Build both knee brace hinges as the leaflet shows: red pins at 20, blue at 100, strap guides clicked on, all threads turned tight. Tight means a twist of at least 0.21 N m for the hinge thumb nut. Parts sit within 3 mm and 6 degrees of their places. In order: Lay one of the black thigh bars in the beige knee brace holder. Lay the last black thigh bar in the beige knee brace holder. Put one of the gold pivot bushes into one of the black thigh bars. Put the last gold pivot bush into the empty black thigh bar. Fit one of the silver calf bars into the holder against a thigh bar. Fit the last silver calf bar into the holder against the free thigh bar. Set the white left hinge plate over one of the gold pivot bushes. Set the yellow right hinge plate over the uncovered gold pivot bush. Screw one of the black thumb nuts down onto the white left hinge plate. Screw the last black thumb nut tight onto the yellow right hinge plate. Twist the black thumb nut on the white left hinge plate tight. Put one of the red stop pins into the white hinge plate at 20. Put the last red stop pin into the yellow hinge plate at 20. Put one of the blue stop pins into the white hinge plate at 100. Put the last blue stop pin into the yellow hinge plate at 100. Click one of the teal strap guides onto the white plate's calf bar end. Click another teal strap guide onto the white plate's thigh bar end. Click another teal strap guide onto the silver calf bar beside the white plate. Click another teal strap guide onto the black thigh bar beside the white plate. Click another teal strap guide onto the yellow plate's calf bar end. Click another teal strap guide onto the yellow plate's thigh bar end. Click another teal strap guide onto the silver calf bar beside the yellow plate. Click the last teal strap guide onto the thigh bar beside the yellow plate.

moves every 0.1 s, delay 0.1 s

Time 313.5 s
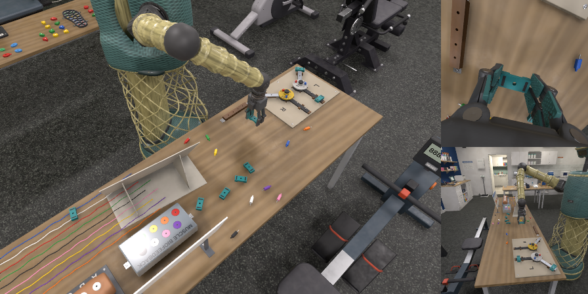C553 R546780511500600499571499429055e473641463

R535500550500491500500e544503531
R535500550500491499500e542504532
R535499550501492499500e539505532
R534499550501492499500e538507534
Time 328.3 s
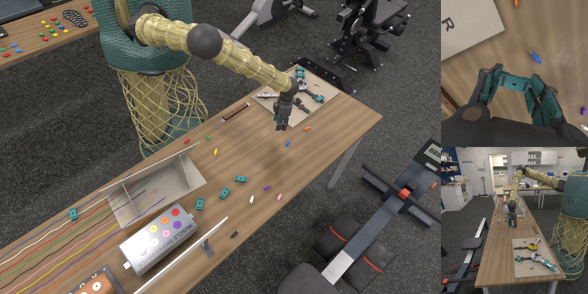C553 R577780503499600500499500400055e487646470

R539499551500517499500e541501539
R539499551500517499500e539502541
R539499551500516499500e537504542
R539500550500516500500e535506543
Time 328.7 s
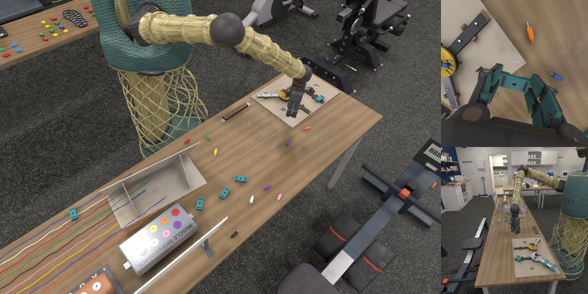C553 R595780525499600500473500404055e506647487

R539499550500517500500e533508544
R539500550500517499500e531510545
R539500551500517499500e529512546
R539499551500517499500e528514548
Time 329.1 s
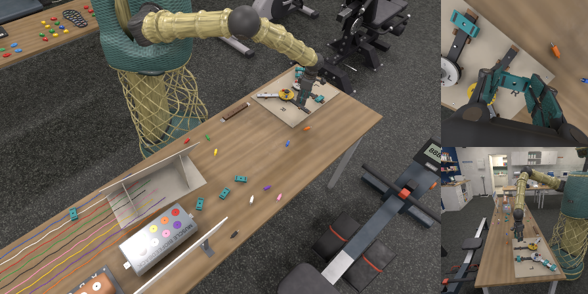C553 R613780547499600500449499414055e522651507

R538500550500516499500e526516549
R536502548500515499500e523519547
R531507540500513499500e519522540
R524515530500510499500e515525531
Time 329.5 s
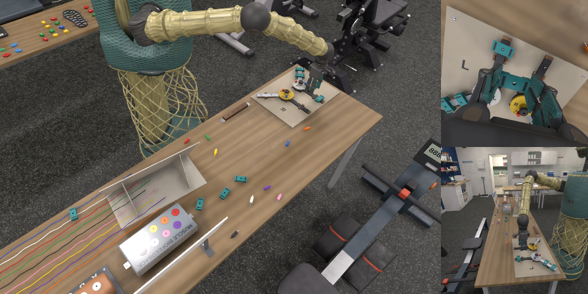C553 R630781568499600500430499428055e534659528

R515526518500506499500
R507532508500503499500
R503527502
R500518500
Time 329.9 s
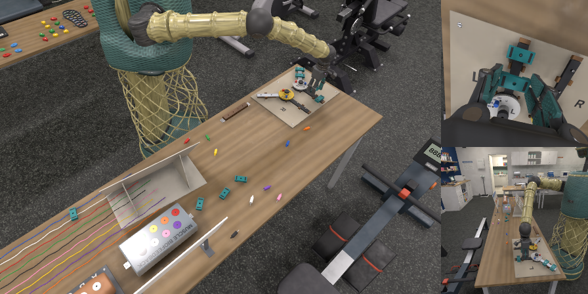C553 R636792575499600500424500435055e540670539

R499508499
hold
hold
R500500500
hold
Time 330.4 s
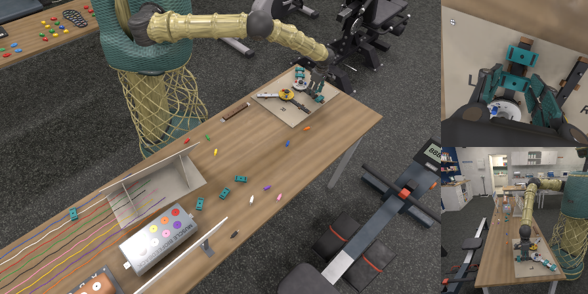C553 R636795575500600500424500435055e541673540

R500500500
R500499500500501500500
hold
hold
hold
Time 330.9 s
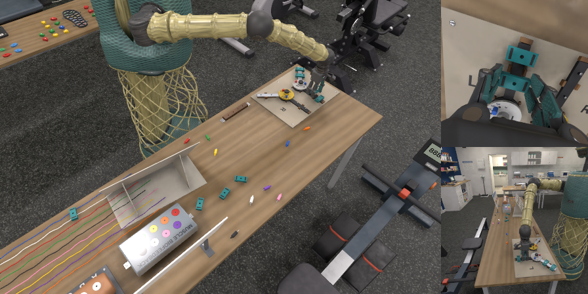C553 R636796575500600500424500435055e541673540

hold
hold
R499500500
hold
R500500499
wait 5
R498501503
R496501505500499500500
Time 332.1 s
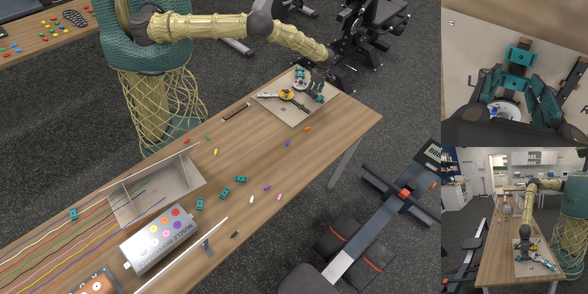C553 R636796575500600500424500435055e541673540

R495501506
R495501506
R497504504
R499506501
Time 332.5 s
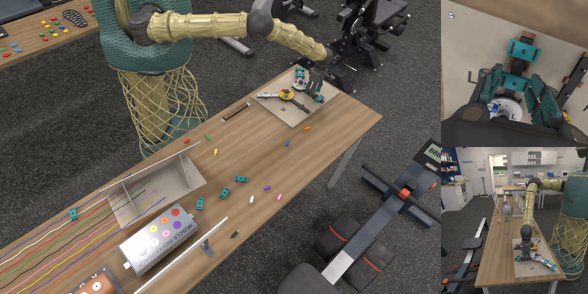C553 R634796577500600500424500434055e541672540

R500508500
R500509500e501509498
R500510500
R499511500
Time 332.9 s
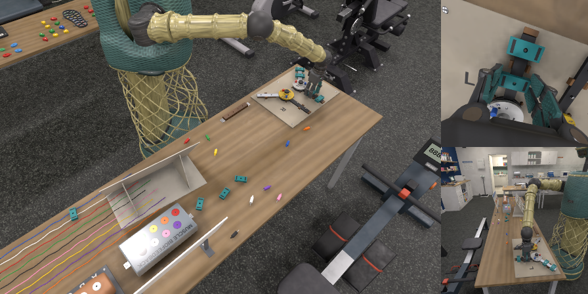C553 R634799578500600500424500435055e541675540

R500513500
R500515500
R500509500
R499503500
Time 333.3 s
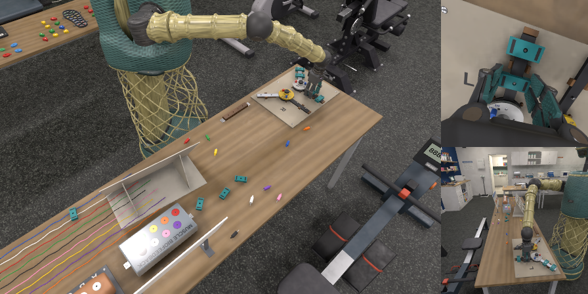C553 R634800578500600500424500435055e541675541

R499500500
R499498500
hold
hold
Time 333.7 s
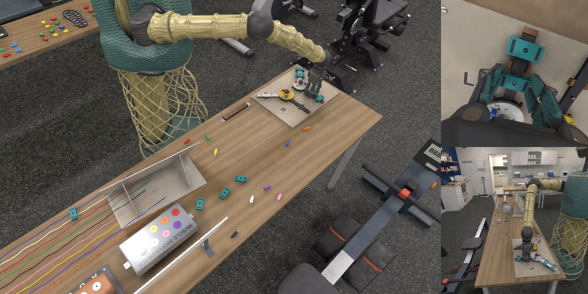C553 R634800578500600500424500435055e541674541

R501498501
hold
R500498500
hold
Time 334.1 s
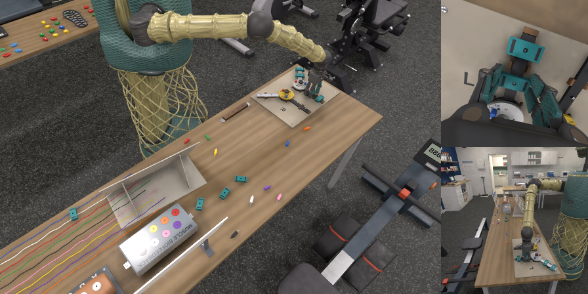C553 R634799578500600500424500435055e541674541

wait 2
R499500501
R499502501
hold
R500501500501500500513
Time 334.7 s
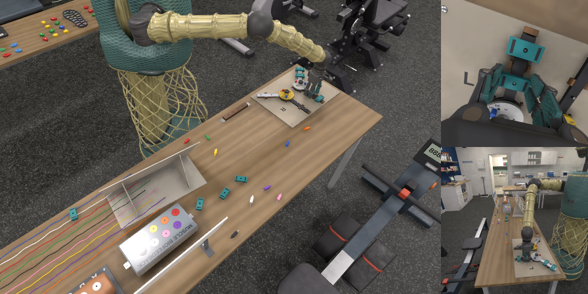C553 R634800578500600500424500435055e541674541

hold
hold
hold
hold
hold
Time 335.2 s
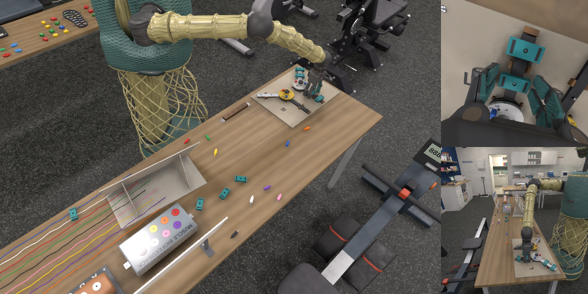C553 R634800578500600501424501435068e541675540

R500494500
R500486500
R499473499e497483495
R496465496499501501506e493476491
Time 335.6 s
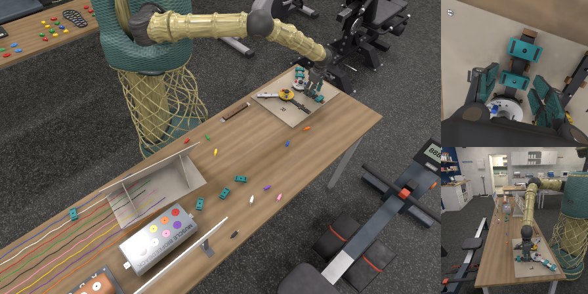C553 R634796578500600501424501435068e541672540

R491464488499502501500
R485470480500503500500
R477480468500505500500
R470491458500507501500
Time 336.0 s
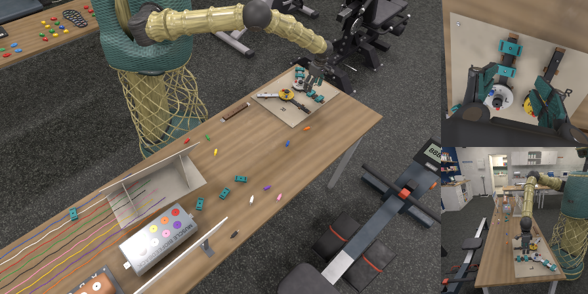C553 R629782571501600500422500438074e536660534

R466497453501508501500e479476462
R464499450500508500500e477478460
R463500449500509500500e477480463
R463500450500509501500e476482466
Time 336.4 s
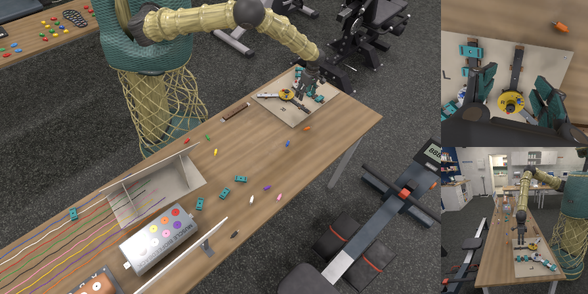C553 R613780550501600500415501447074e527648519

R464500451500509501500e475483467
R464500451500508501500e475484469
R464499450500508501500e474485470
R464499450500509501500e473487470
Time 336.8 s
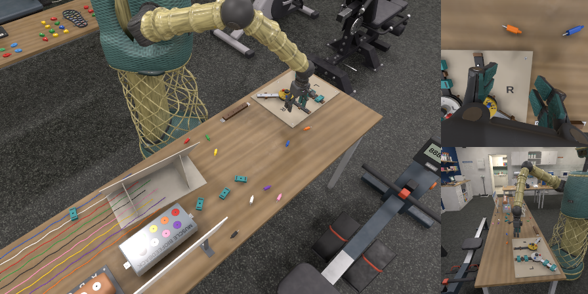C553 R597780529501600501409501459074e515640504

R464500451499509501500e472489470
R464500451499508501500
R464500450500508501500
R464499450500509500500e468492472
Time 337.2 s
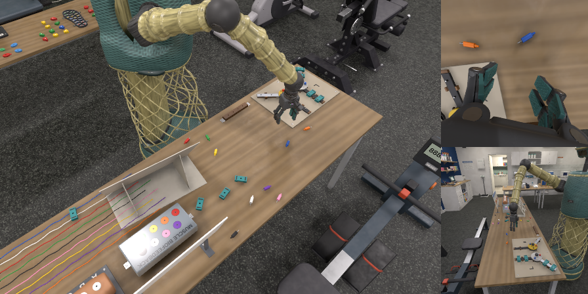C553 R580780507500600500404500471074e502634491

R464499450499509500500e467493472
R464500451499508501500e468495474
R464500451500508501500e468496476
R464500451500508500500e466497476
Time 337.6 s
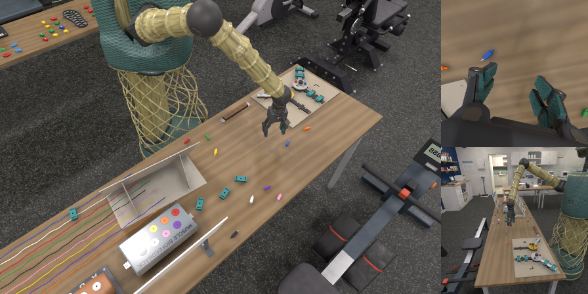C553 R564780485500600500401500484074e488631479

R464499450499509500500e465498476
R464499451499509501500e466500478
R464499451500508501500e465501479
R464500451500508501500e464502480
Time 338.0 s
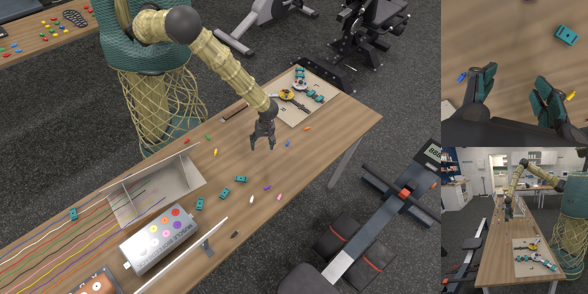C553 R547780463500600500400500497074e471631468

R464500451499509500500e465503481
R466500453499508500500e466504483
R471502460499507500500e473506486
R477507468499506501500
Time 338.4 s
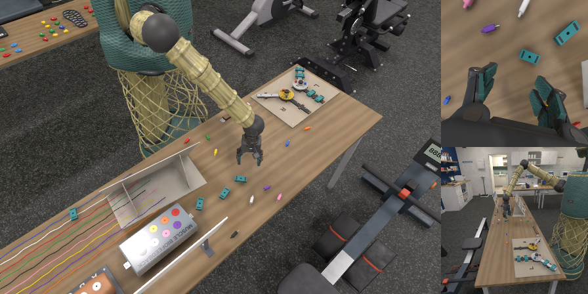C553 R531781443501600500400501510074e455632459

R485517479500504501500
R493525489
R498523496
R500516500499500500500
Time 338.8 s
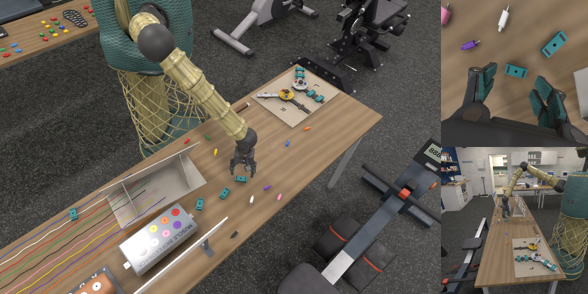C553 R525789434500600501401500514074e451638455

R500507502e503504499
hold
hold
hold
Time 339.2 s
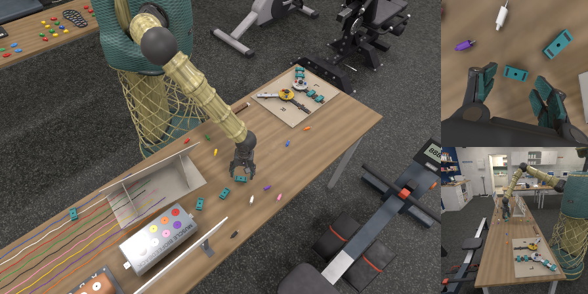C553 R525792435500600500401500515074e453640455

hold
hold
hold
hold
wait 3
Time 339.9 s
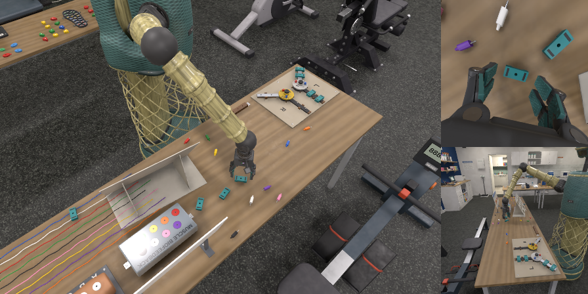C553 R525792434500600500401500515074e453640455

R500504500
R499510500500500500493
R499517499
R499520499
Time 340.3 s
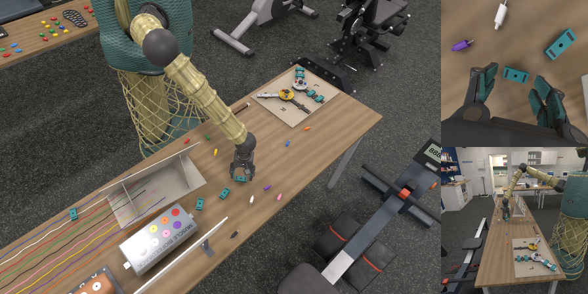C553 R525795434500600500401500515067e454642454

R499518500
R500513501
R499506501
R500501501
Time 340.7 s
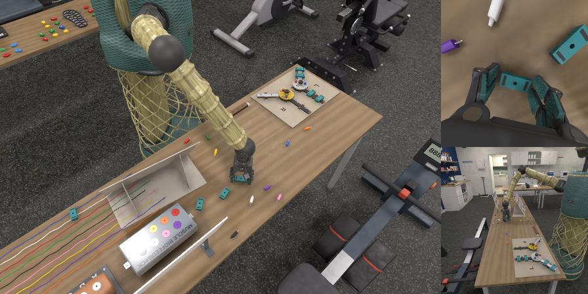C553 R525803434500600500401500515067e458646454

hold
R500499501500500500460
R500499501500500500460
R500499500500500500460e497502498
R500500500500500500460
